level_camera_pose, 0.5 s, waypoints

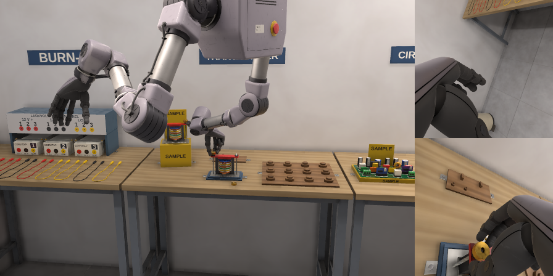R 17 569 1868, 0 100 -1, 58 0 81, 29, tips 15 24 124, 22 68 125, 5 68 125, -12 42 58, -27 39 53. L -418 272 1245, -4 95 -32, 79 -16 -59, 96, tips 15 12 123, 26 -105 124, 5 -106 125, -16 -106 122, -40 -102 103. Base. Camera 686, 0 26 97, 100 2 0
R504642717500600499558500581029t500500500i500500500m500500500r500500500l500500500 L396568561496595468579484441096t500500500i500500500m500500500r500500500l500500500 B500500500

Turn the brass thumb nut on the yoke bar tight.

R504642717500600500456500590028t500501500r500498507l500499506
